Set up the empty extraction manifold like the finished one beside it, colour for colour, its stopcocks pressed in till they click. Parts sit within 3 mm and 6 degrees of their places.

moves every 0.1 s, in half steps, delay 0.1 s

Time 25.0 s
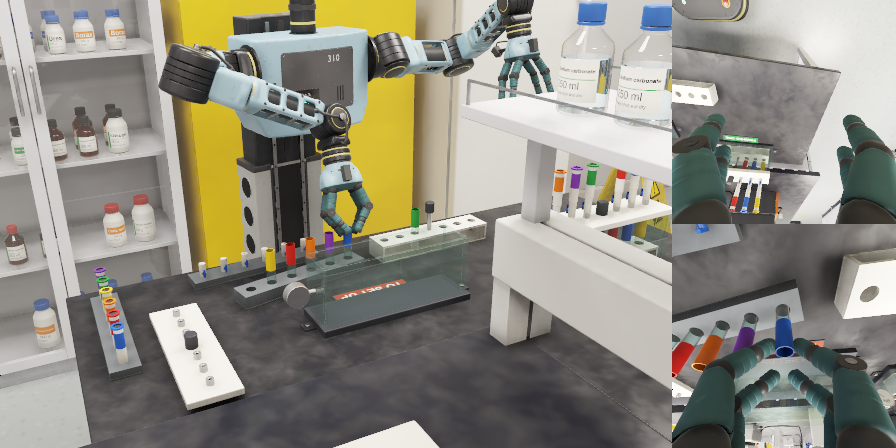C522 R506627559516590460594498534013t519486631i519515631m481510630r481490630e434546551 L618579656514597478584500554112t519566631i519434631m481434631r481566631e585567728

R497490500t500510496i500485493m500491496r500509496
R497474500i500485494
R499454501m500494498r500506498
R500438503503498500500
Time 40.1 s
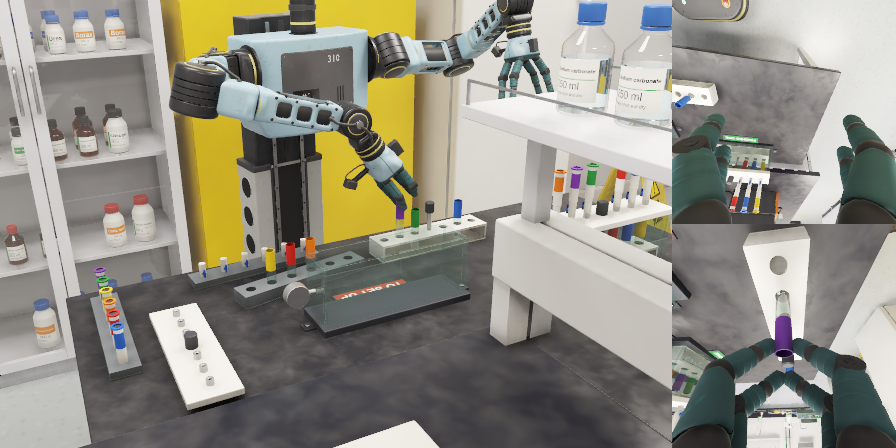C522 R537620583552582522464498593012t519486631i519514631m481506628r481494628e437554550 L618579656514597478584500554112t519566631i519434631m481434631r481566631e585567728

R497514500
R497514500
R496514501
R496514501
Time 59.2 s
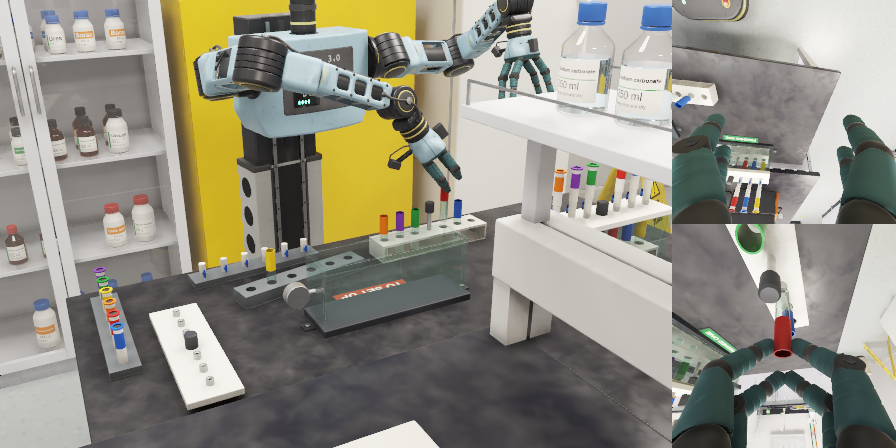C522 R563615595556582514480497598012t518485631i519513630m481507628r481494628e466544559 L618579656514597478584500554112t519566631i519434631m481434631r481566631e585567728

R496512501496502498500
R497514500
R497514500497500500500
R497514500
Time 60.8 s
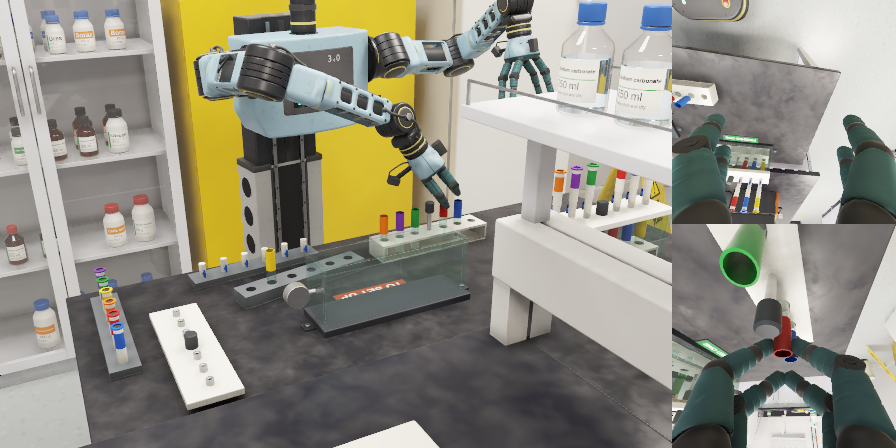C522 R562624595556582511481499598012t518485631i519513630m481507628r481494628e468548559 L618579656514597478584500554112t519566631i519434631m481434631r481566631e585567728

R497514500
R497510500
hold
hold
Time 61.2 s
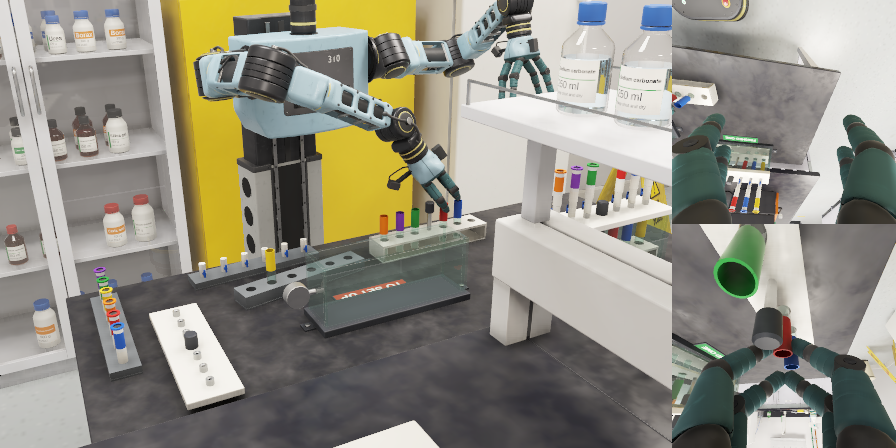C522 R563627595556582511481499598012t518485631i519513630m481507628r481494628e469549559 L618579656514597478584500554112t519566631i519434631m481434631r481566631e585567728

hold
Rt500505499i500493498m500497499r500503499
Rt501500500i500501500m500499500r500499500
Rt500498500i500502500m500502500r500498500
Rt500496500i500504500m500504500r500496500
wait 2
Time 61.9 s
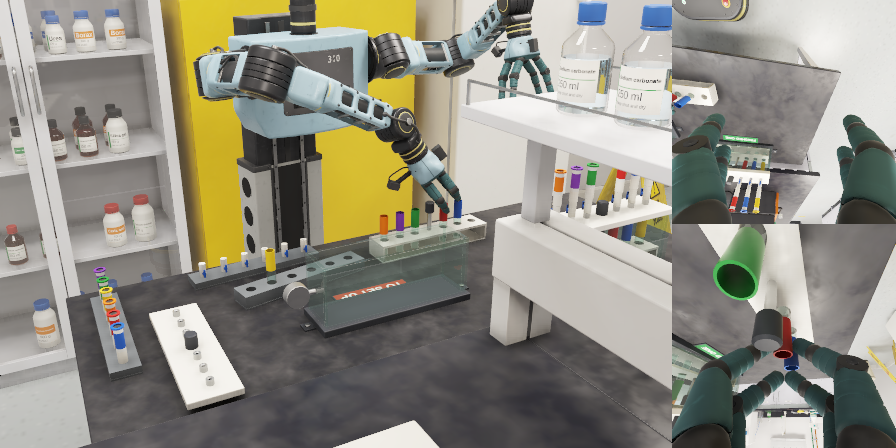C522 R562627595556582511481499598018t519482631i519516631m481509628r481492628e469549559 L618579656514597478584500554112t519566631i519434631m481434631r481566631e585567728

Ri500502500m500506502r500493502
Rm500507502r500492502
Ri500502500m500507502r500492502
Rm500505501
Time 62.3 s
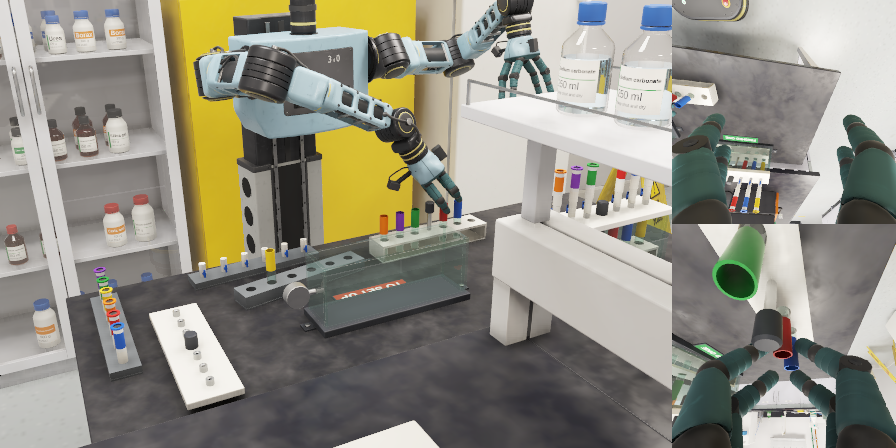C522 R562627595556582511481499598022t519481631i519518631m481515630r481485630e469549559 L618579656514597478584500554112t519566631i519434631m481434631r481566631e585567728

Rm500503501r500497501
Rm500502501r500498501
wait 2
R496482501m500501500
R496464501
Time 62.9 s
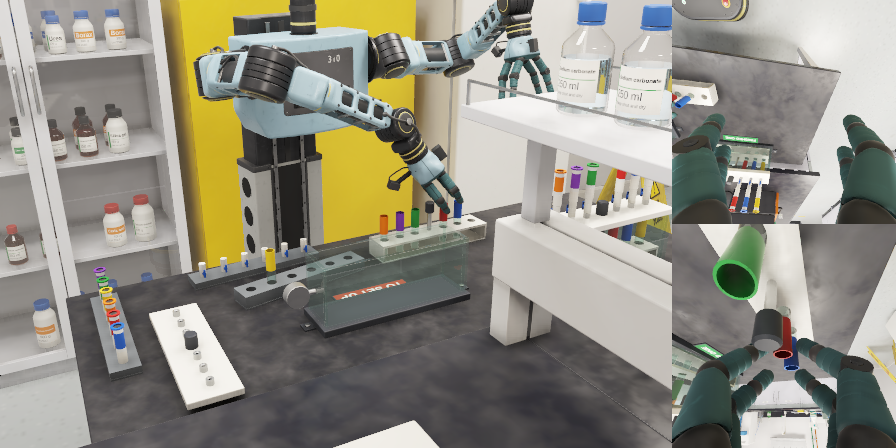C522 R562627595556582511481499598023t519481631i519520631m481519631r481481631e469549559 L618579656514597478584500554112t519566631i519434631m481434631r481566631e585567728

R489444497
R478436488
R444448467501498501500
R411466446500496503500e403476467
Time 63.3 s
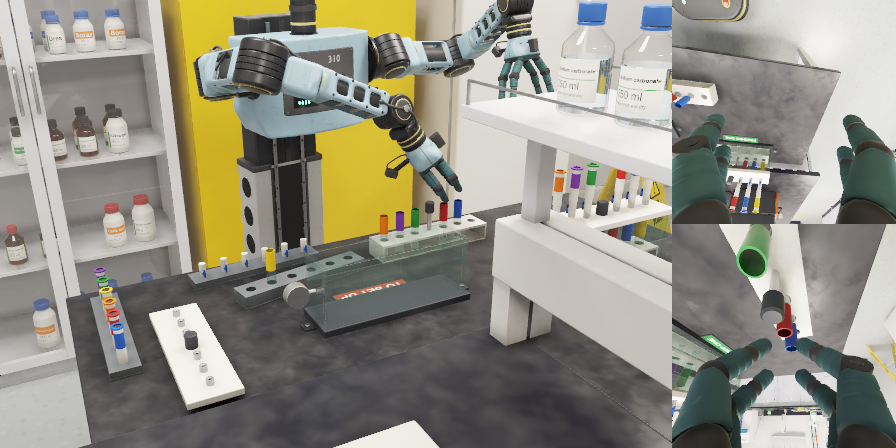C522 R560618594556582511481499598023t519481631i519520631m481520631r481481631e466545558 L618580656514597478584500554112t519566631i519434631m481434631r481566631e585567728

R382486429500494503500e376486464
R368496420500492503500e359492469
R361500418501492504500
R358502418500492506500
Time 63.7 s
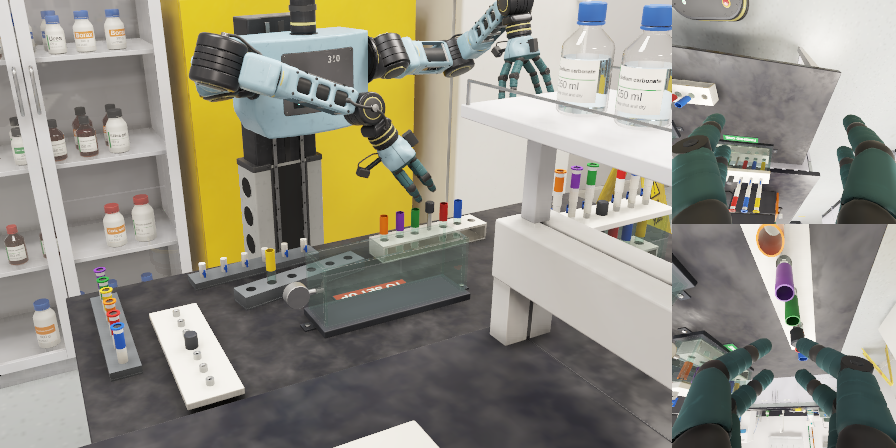C522 R542615582555582513478499598023t519480631i519520631m481520631r481481631e447542553 L618579656514597478584500554112t519566631i519434631m481434631r481566631e585567728

R358502418500492506500
R358504418500492506500e346528518
R360504416500492506500e353532531
R360504416500492506500e360532542
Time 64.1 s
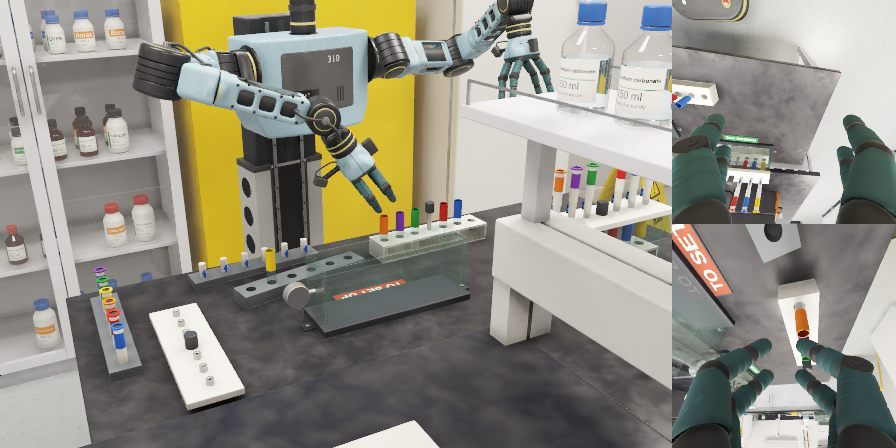C522 R520616568552584515474499596023t519480631i519520631m481520631r481481631e422545552 L618579656514597478584500554112t519566631i519434631m481434631r481566631e585567728

R360504416500492506500
R358504418500492506500
R357504416500492506500
R359504415500492506500
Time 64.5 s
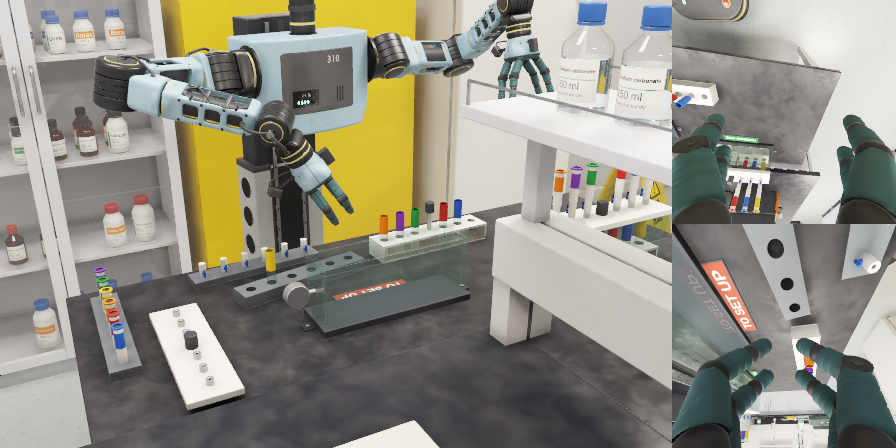C522 R498616554550585517470499595023t519480631i519520631m481520631r481481631e399551560 L618579656514597478584500554112t519566631i519434631m481434631r481566631e585567728

R365504419
R376506428501494504500
R405514446501496504500
R434520463
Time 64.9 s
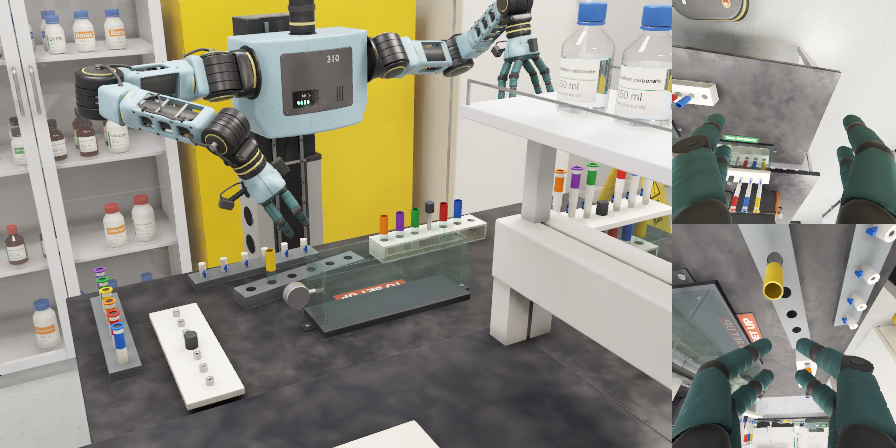C522 R477617541548586519466498594023t519480631i519520631m481520631r481481631e386557569 L618579656514597478584500554112t519566631i519434631m481434631r481566631e585567728

R461518478
hold
hold
hold
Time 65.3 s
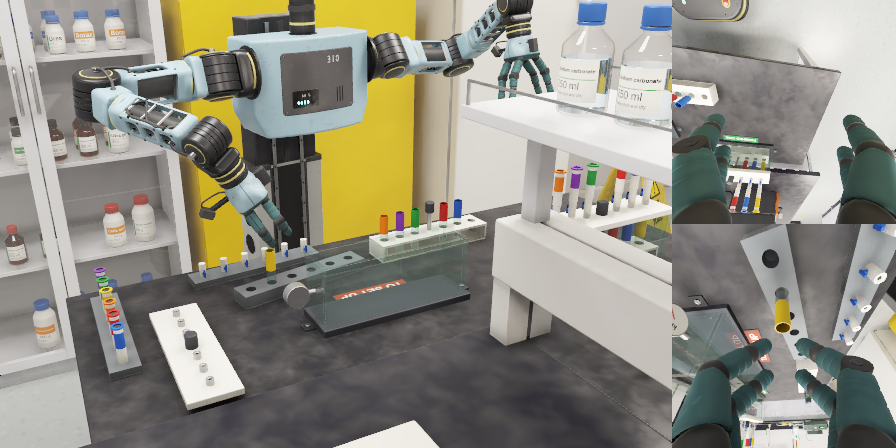C522 R471619537547586520466497594023t519480631i519520631m481520631r481481631e384558572 L618579656514597478584500554112t519566631i519434631m481434631r481566631e585567728

hold
hold
R500514503499498501500
R500530503
R500542503
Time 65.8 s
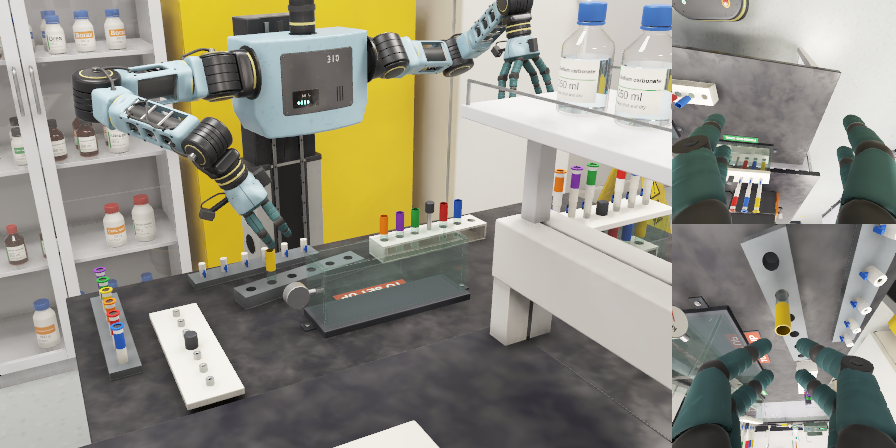C522 R470620537546587519465497594023t519480631i519520631m481520631r481481631e384558571 L618579656514597478584500554112t519566631i519434631m481434631r481566631e585567728

R499542501
R499530501
hold
hold
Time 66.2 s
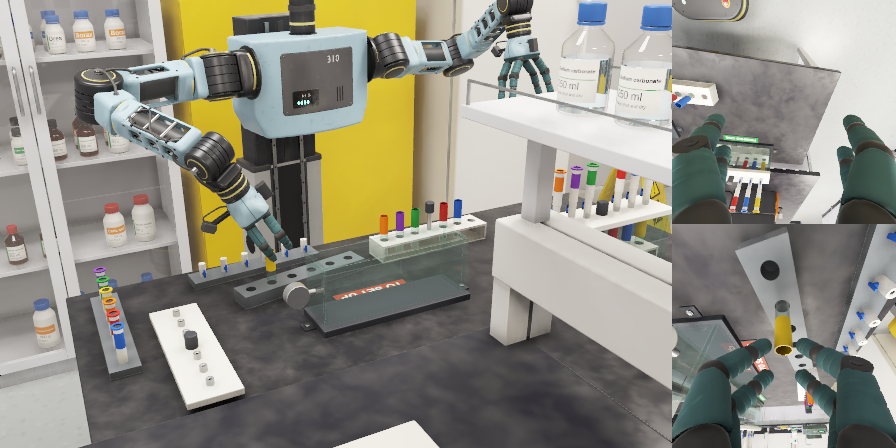C522 R470627537546587520465497594023t519480631i519520631m481520631r481481631e385559570 L618579656514597478584500554112t519566631i519434631m481434631r481566631e585567728

hold
hold
Rt500505500i500495500m500495500r500505500
hold
hold
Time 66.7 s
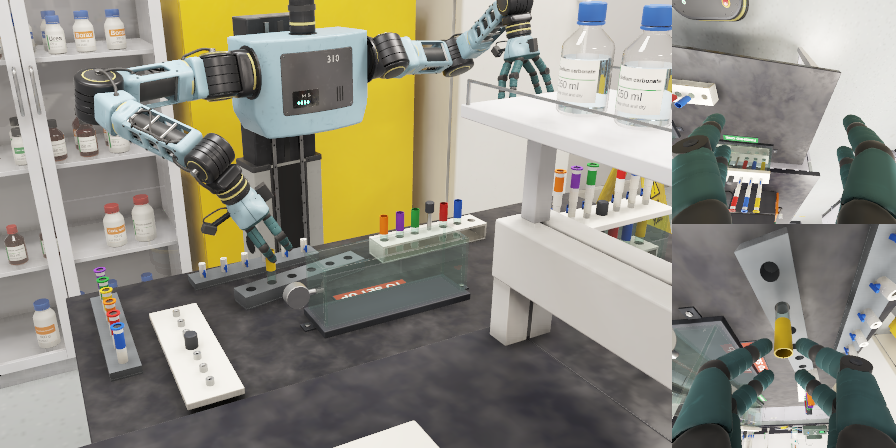C522 R470627538546587519465498594019t519483631i519518631m481518631r481483631e385559570 L618579656514597478584500554112t519566631i519434631m481434631r481566631e585567728

Rt500504500i500495500m500495500r500504500
Rt500502499i500496499m500497499r500503499
Rt500506498i500491497m500492497r500508497
Rt500509496i500486494m500488495r500512495
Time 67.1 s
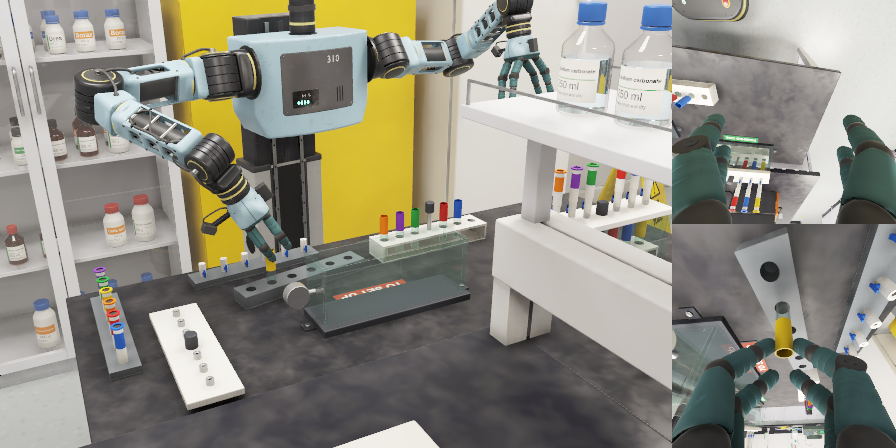C522 R470627538546587519465498594014t519485631i519516631m481513631r481487631e385559570 L618579656514597478584500554112t519566631i519434631m481434631r481566631e585567728

Rm500489495r500511495
R499490501t500510496i500485494m500492496r500509496
R499472501
R500454503t500509497m500494498
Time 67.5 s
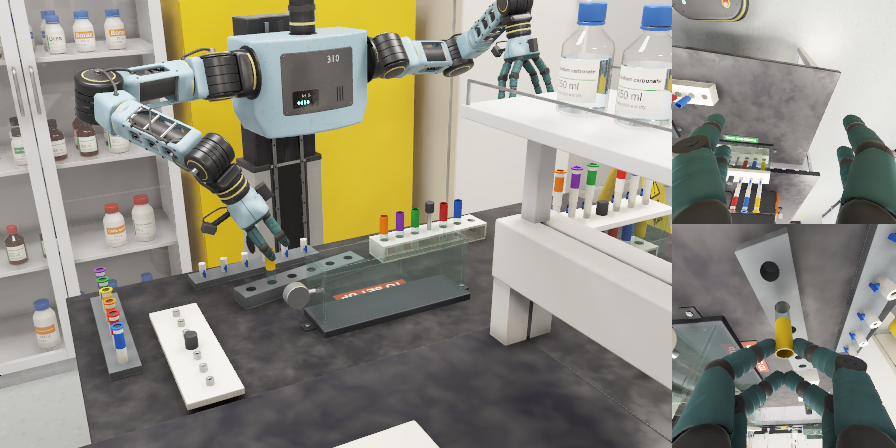C522 R470626538546587519465497594012t519486630i519515631m481506628r481494628e385559570 L618579656514597478584500554112t519566631i519434631m481434631r481566631e585567728

R503438503
R521434514
R551436532500502500500
R585446553501504501500e534474469
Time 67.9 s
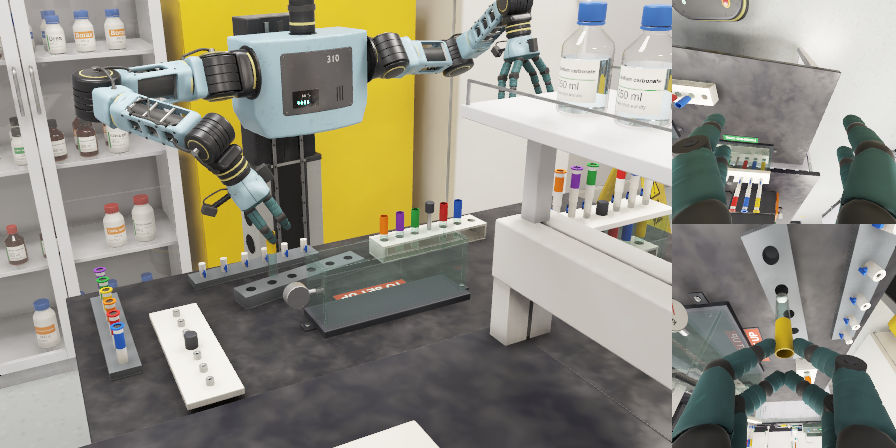C522 R472617538546587519465498594012t519486630i519515631m481506628r481494628e384558571 L618579656514597478584500554112t519566631i519434631m481434631r481566631e585567728

R613454568500504500500e550466454
R625462576500504500500e565458447
R630468582500504500500e582456442
R633468585501506499500e596452443
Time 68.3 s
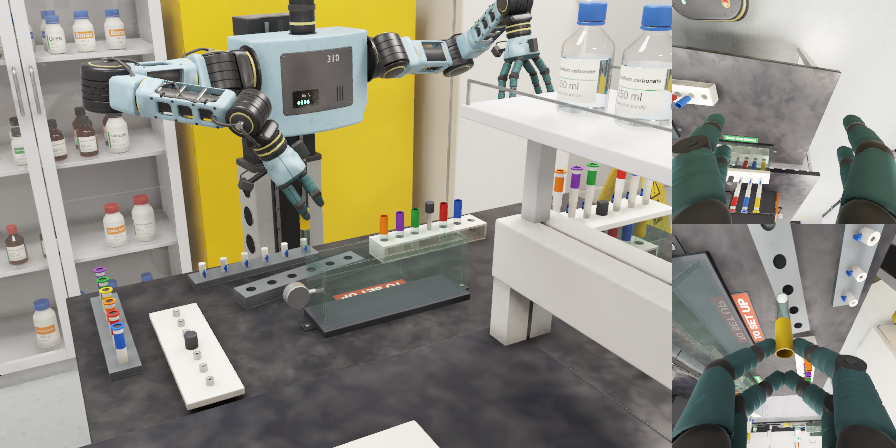C522 R490609549545587518468498595012t519486631i519515631m481506628r481494628e391554565 L618579656514597478584500554112t519566631i519434631m481434631r481566631e585567728

R634470583500506497500e613450446
R634468583500506497500e620448454
R634468583500506497500e631448463
R634468583500506497500e639450475
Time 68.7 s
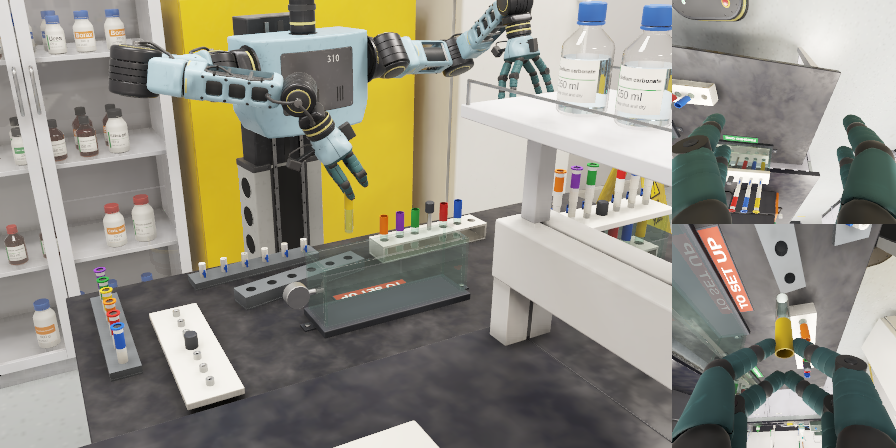C522 R512605562546587516471498596012t519486631i519515631m481506628r481494628e409545556 L618579656514597478584500554112t519566631i519434631m481434631r481566631e585567728

R634470583500506497500e642450488
R634470583500506497500e649456501
R634468583500506497500e649462513
R634468583500506497500e646470525
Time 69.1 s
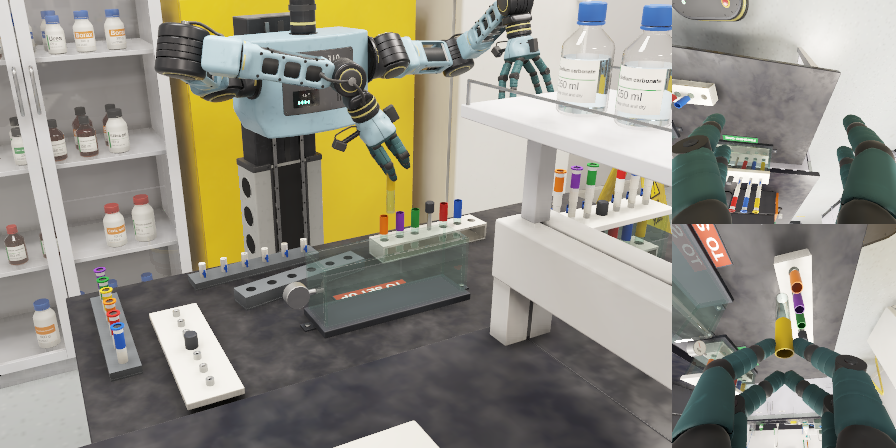C522 R534600575546587514474498597012t519486631i519515631m481506628r481494628e432537553 L618579656514597478584500554112t519566631i519434631m481434631r481566631e585567728

R634468583502506496500e644476537
R636472585502506496500e641484548
R636482585500506497500e640494560
R632504583500506497500e637512565
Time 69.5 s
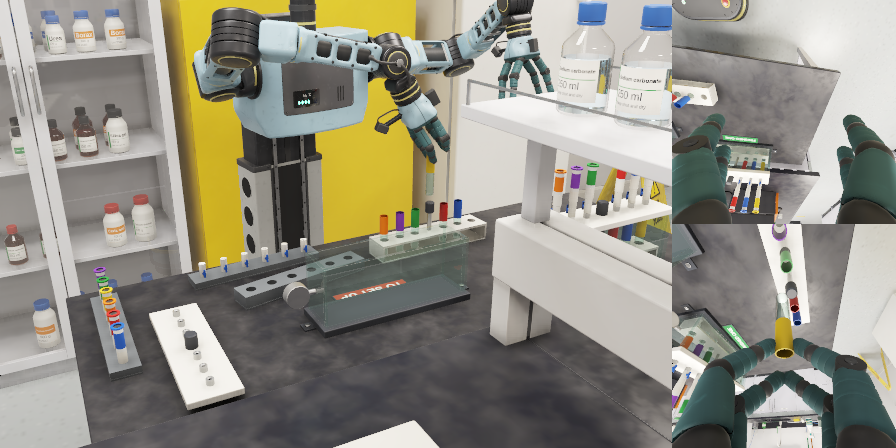C522 R557595589547587513477498597012t519486631i519515631m481506628r481494628e456532558 L618579656514597478584500554112t519566631i519434631m481434631r481566631e585567728

R625534579500506497500e630532569
R604566565e611546564
R575594548500504497500e584554551
R547598531e559554536
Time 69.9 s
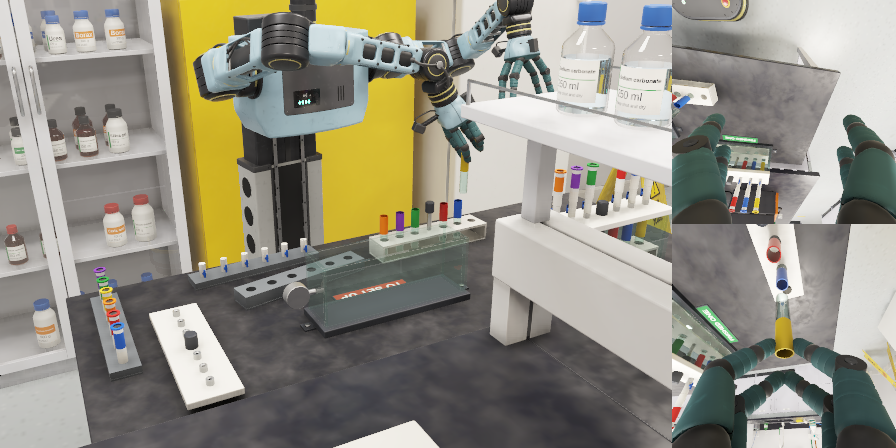C522 R576601601547587512480497598012t519486631i519515631m481506628r481494628e477536569 L618580656514597478584500554112t519566631i519434631m481434631r481566631e585567728

R522584515e537546520
R508558506e521530511
R501532501
hold
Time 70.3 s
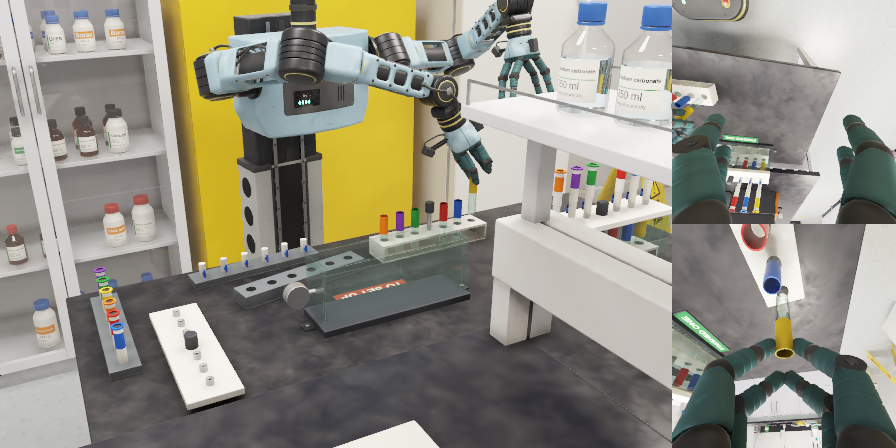C522 R581614603548587512481497598012t519486631i519515631m481506628r481494628e484543574 L618579656514597478584500554112t519566631i519434631m481434631r481566631e585567728

hold
hold
R497500500
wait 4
R494498500
hold
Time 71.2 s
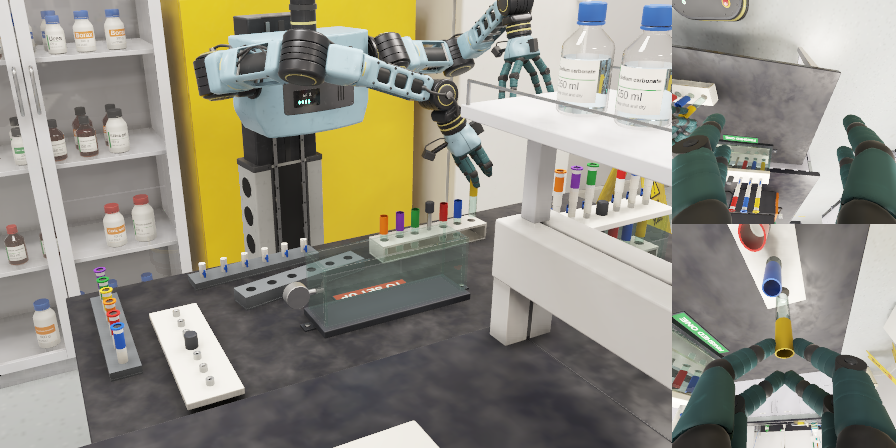C522 R581616603548587512481498598012t519486631i519515631m481506628r481494628e485544574 L618579656514597478584500554112t519566631i519434631m481434631r481566631e585567728

hold
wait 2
R497502500500500497500
R496506501502500496500
R494510503503500494500
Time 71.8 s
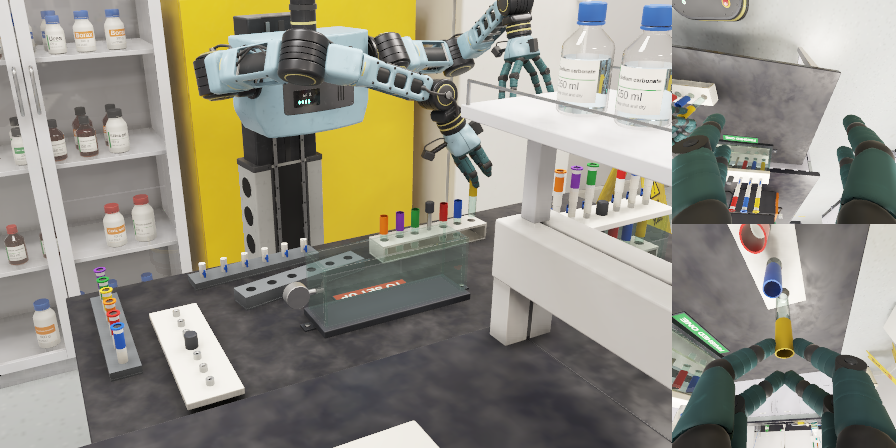C522 R581616603548587512481498598012t519486631i519515631m481506628r481494628e485544574 L618579656514597478584500554112t519566631i519434631m481434631r481566631e585567728

R494512503
R496512501
R497514500
R497514500
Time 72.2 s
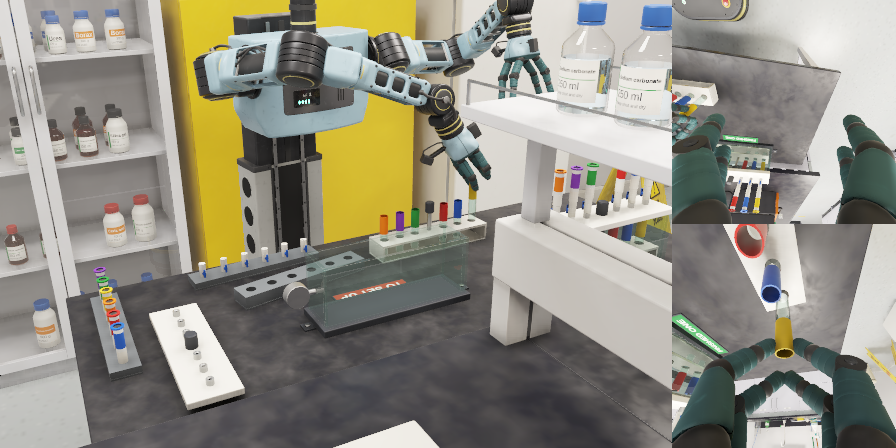C522 R580618603550586513481497598012t519486631i519515631m481506628r481494628e484545573 L618579656514597478584500554112t519566631i519434631m481434631r481566631e585567728

R497514503
R496514501
R497514500
R497514500
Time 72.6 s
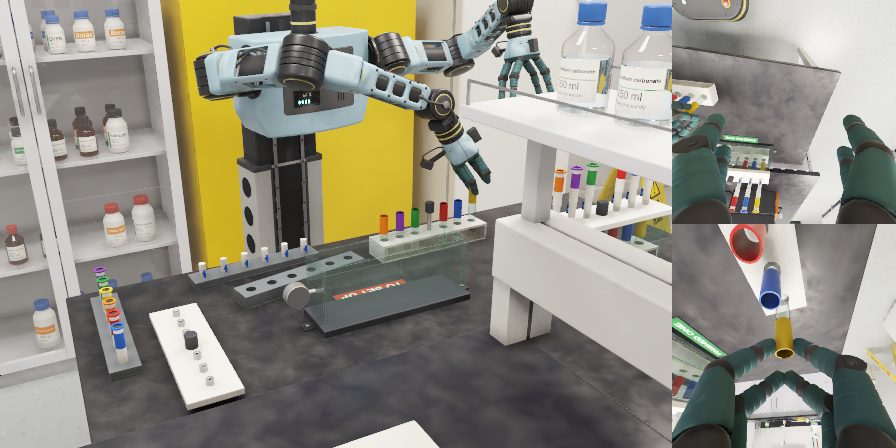C522 R580620603550585513481497598012t519486631i519515631m481506628r481494628e485546573 L618579656514597478584500554112t519566631i519434631m481434631r481566631e585567728

R499514501
R497512503
R497512503
R497512500
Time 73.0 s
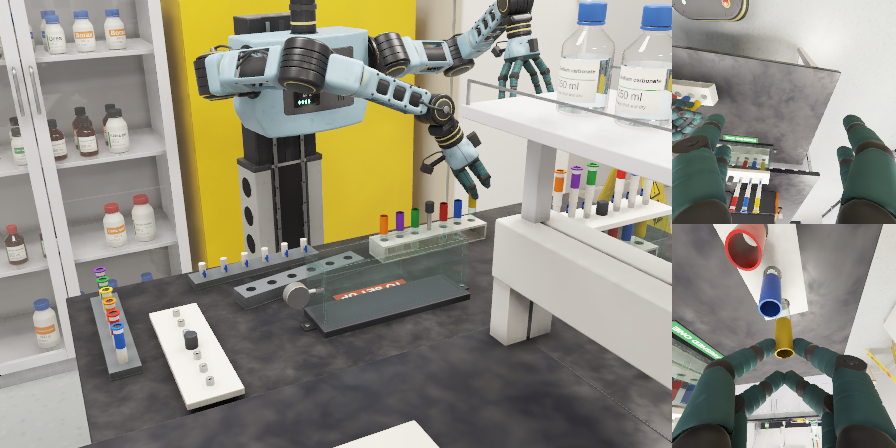C522 R580623603550586513481497598012t519486631i519515631m481506628r481494628e485547573 L618579656514597478584500554112t519566631i519434631m481434631r481566631e585567728

R497514500
R497514500
R497514500
R497514500
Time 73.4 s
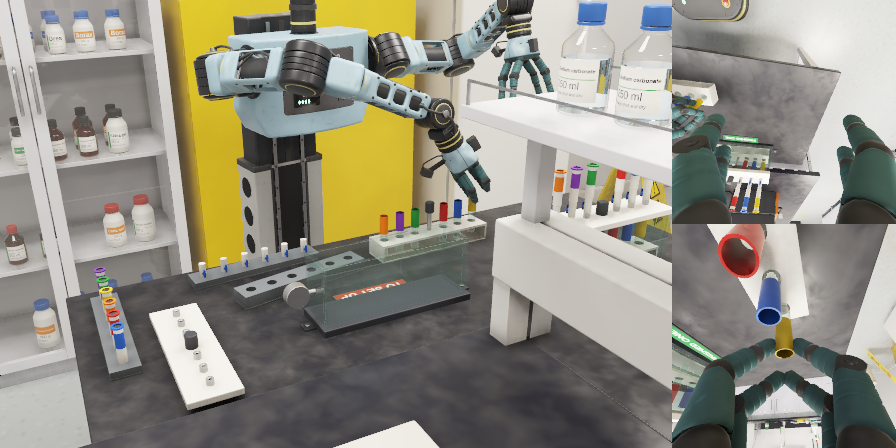C522 R580625603550585513481497598012t519486631i519515631m481506628r481494628e485549573 L618579656514597478584500554112t519566631i519434631m481434631r481566631e585567728

hold
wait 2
Rt500506498i500488495m500496498r500505498
Rt500502499i500496498m500499499r500502499
Rt500499500i500501500m500501500r500499500
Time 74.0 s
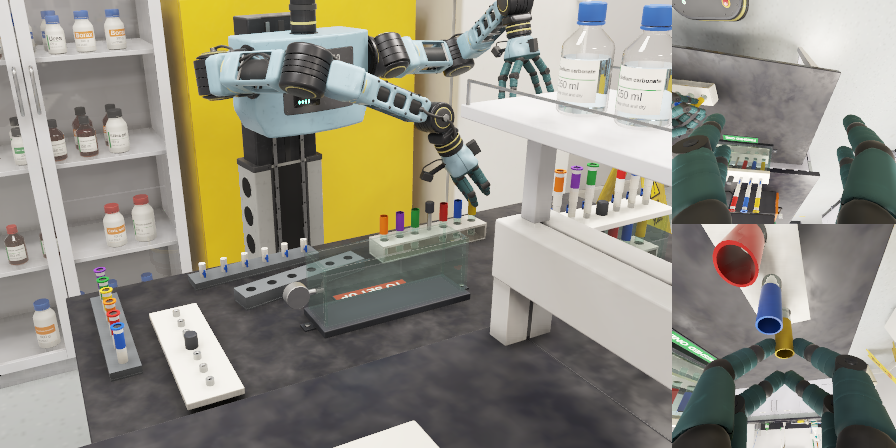C522 R580627603550585513481497598013t519486631i519515631m481507628r481494628e486550573 L618579656514597478584500554112t519566631i519434631m481434631r481566631e585567728

Rt500497500i500503500m500503500r500497500
Rt500496500i500504500m500504500r500495500
hold
Ri500502500m500506501r500494501
Rt500499500m500507502r500493502
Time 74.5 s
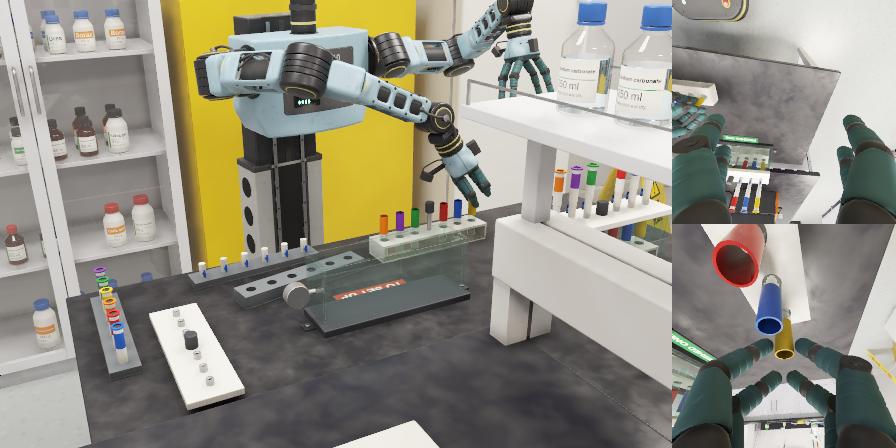C522 R580627603550586513481497598021t519482631i519519631m481511628r481489628e486550573 L618579656514597478584500554112t519566631i519434631m481434631r481566631e585567728

Rm500507502r500493502
Rt500499500r500494502
Rm500504501
hold
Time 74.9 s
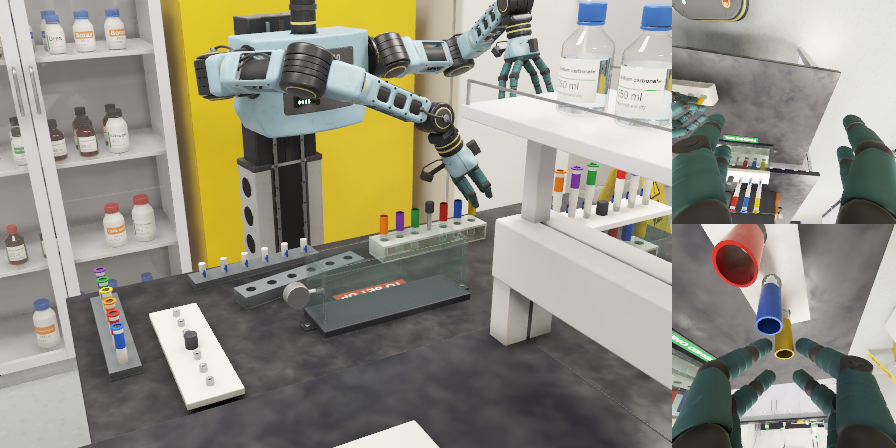C522 R580627603550585513481497598022t519481631i519519631m481517630r481482630e486550573 L618579656514597478584500554112t519566631i519434631m481434631r481566631e585567728

hold
R496482501e499488501
R496464501e499480501
R494446500500504500500e493466501
R489440497500512500500e487454501
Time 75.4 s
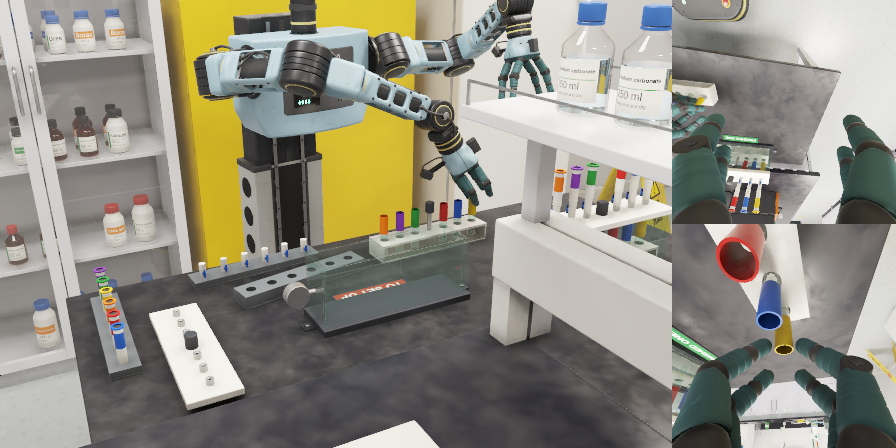C522 R580625603550585513481497598022t519481631i519519631m481519631r481481631e485548573 L618579656514597478584500554112t519566631i519434631m481434631r481566631e585567728

R475448487500530497500
R461460481502548493500
R452476476500562492500
R445486474500570492500e486430526
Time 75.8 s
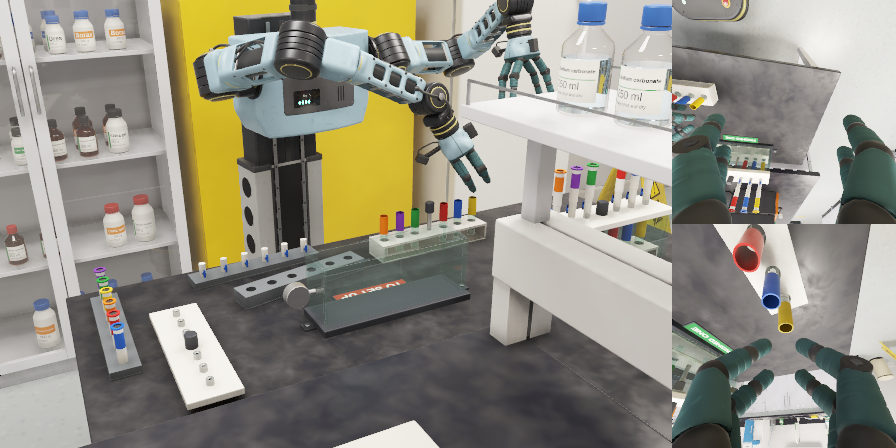C522 R578616602553585506495497600022t519481631i519519631m481519631r481481631e483538574 L618579656514597478584500554112t519566631i519434631m481434631r481566631e585567728

R445492474499574490500e491454519
R445494474499574490500
R446494473496576490500
R447494475496576490500
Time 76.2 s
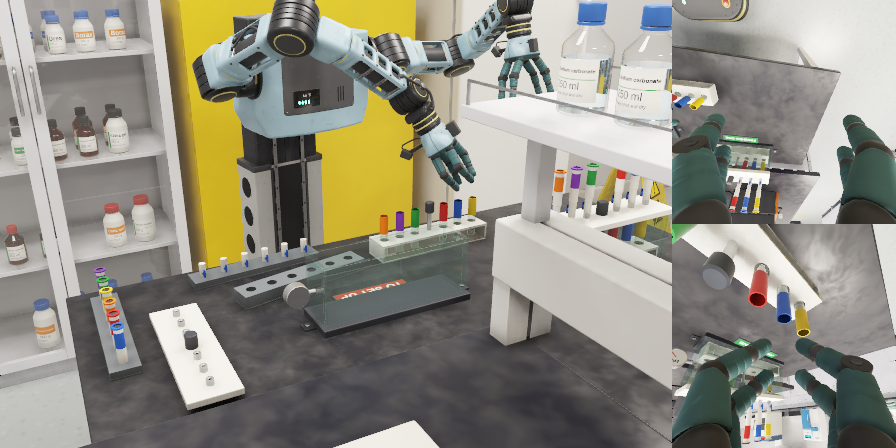C522 R569615597555582483533497594023t519480631i519519631m481519631r481481631e481529577 L618579656514597478584500554112t519566631i519434631m481434631r481566631e585567728

R445494477495576491500
R445494477495574491500e515506514
R445496477493572493500e517514509
R446502479493566495500
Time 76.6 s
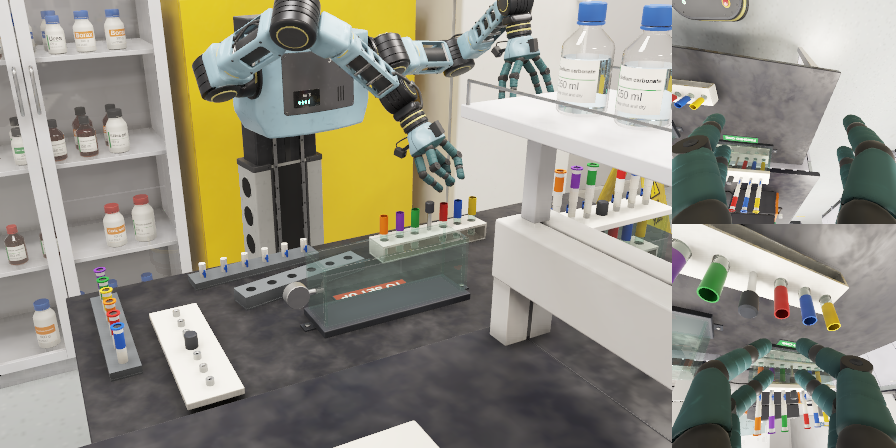C522 R561614592547578460569496572023t519480631i519519631m481519631r481481631e482526580 L618579656514597478584500554112t519566631i519434631m481434631r481566631e585567728

R456508484494552497500
R467512490496536498500e517522504
R479512495497522500500
R489506497499510499500
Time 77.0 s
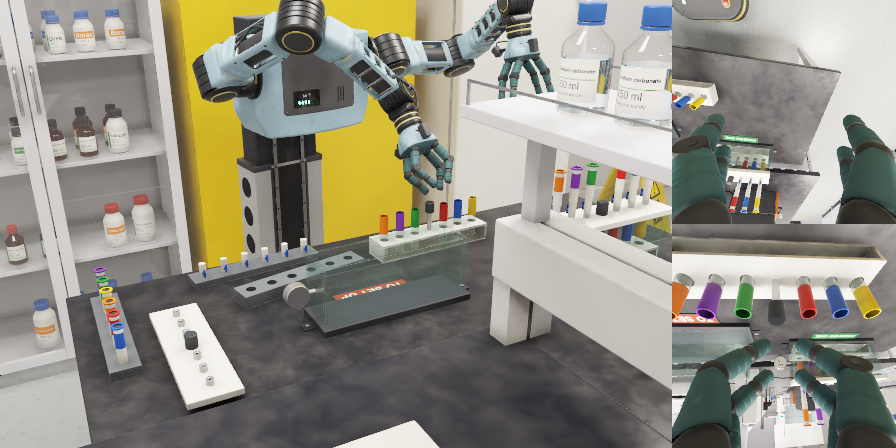C522 R553614588534576445588495548023t519480631i519519631m481519631r481481631e484529581 L618579656514597478584500554112t519566631i519434631m481434631r481566631e585567728

R494502500
hold
hold
hold
R497516500t500499500i500501500m500501500r500499500e506522492
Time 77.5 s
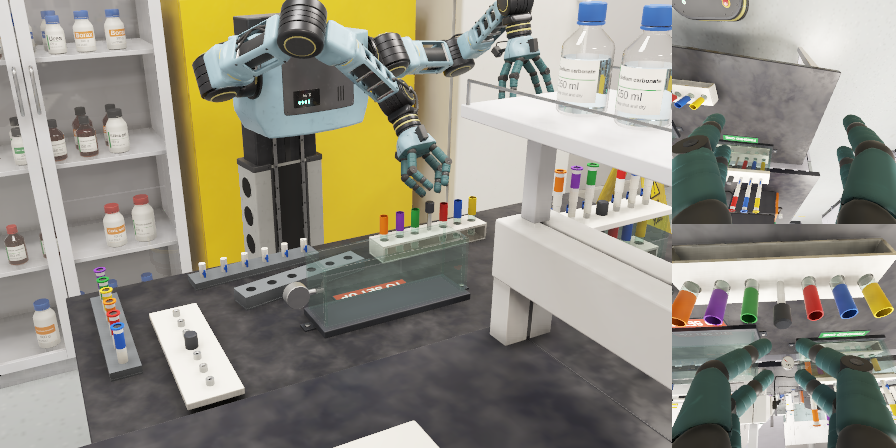C522 R552615588532575443590495544023t519480631i519519631m481519631r481481631e485530580 L618579656514597478584500554112t519566631i519434631m481434631r481566631e585567728

R497532500e509542483
R497542500e510558478
R497542500e508560479
R497530500500500500500e506544486
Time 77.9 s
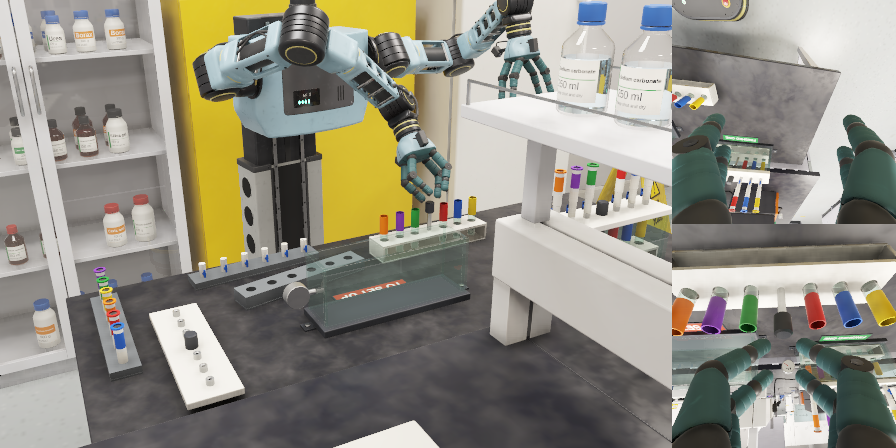C522 R552619588532575443590495544024t519480631i519520631m481520631r481480631e486535578 L618579656514597478584500554112t519566631i519434631m481434631r481566631e585567728

hold
hold
hold
hold
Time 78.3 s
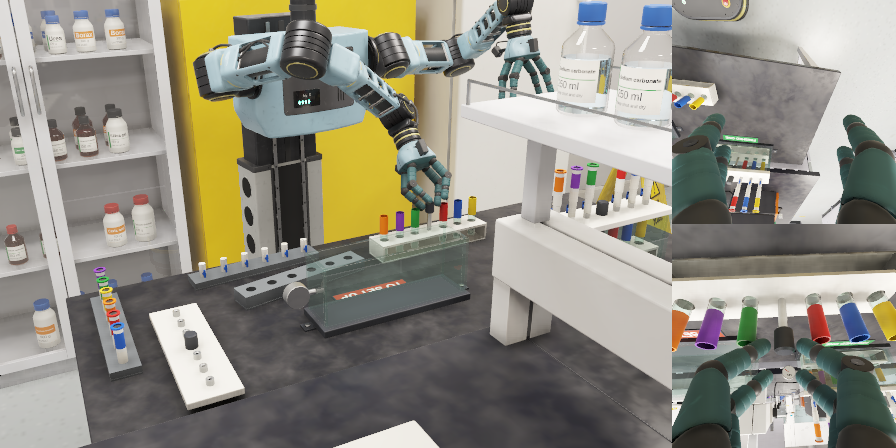C522 R552623588532575443590496544024t519480631i519520631m481520631r481480631e486541576 L618579656514597478584500554112t519566631i519434631m481434631r481566631e585567728

Rt500504500i500495500m500496500r500504500
hold
Rt500504500m500496500
Rt500504500i500501500m500496500r500504500
